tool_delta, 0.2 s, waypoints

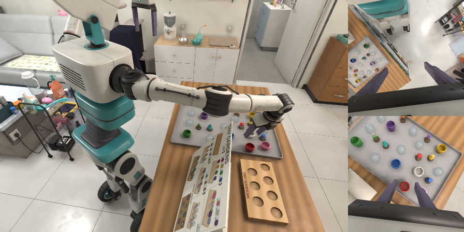R 386 672 687, -10 94 32, 96 1 29, 61. L -159 313 1139, 0 100 0, -77 0 64, 128. Base. Camera 781, 0 63 78, 100 0 0

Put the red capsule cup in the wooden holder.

R480500518498500504500 L500500500 B500500500
